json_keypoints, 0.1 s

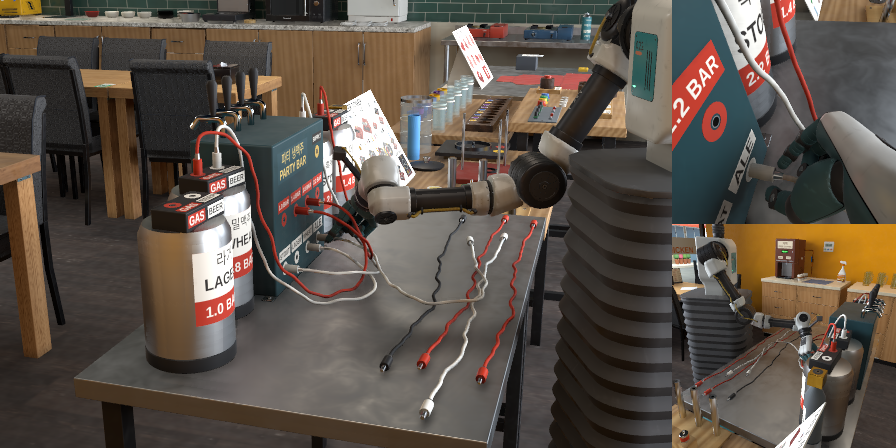R 570 -368 50, 61 -14 -78, -44 -88 -18, 10, tips 15 29 124, 15 65 125, 7 43 71, -10 40 66, -22 39 57. Base. Camera 726 1391 630, -9 -95 -30, -100 9 0
{"arm": {"points": [497.3, -351.3, 144.4, 576.6, -354.8, 53.2, 563.5, -381.3, 47.7], "thumb": [15.3, 29.0, 124.1], "index": [15.1, 64.9, 125.1], "middle": [6.6, 43.3, 71.2], "ring": [-9.9, 40.3, 65.5], "little": [-21.7, 39.4, 57.4]}, "base": [0.0, 0.0, 0.000]}

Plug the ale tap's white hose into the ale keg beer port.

{"arm": {"points": [492.4, -351.4, 153.4, 571.9, -354.5, 62.2, 558.5, -381.7, 56.6], "thumb": [15.5, 27.9, 124.3], "index": [14.9, 64.9, 125.7], "middle": [6.6, 43.3, 73.2], "ring": [-9.9, 39.7, 66.2], "little": [-21.6, 39.5, 58.8]}, "base": [-0.1, 0.0, 0.000]}
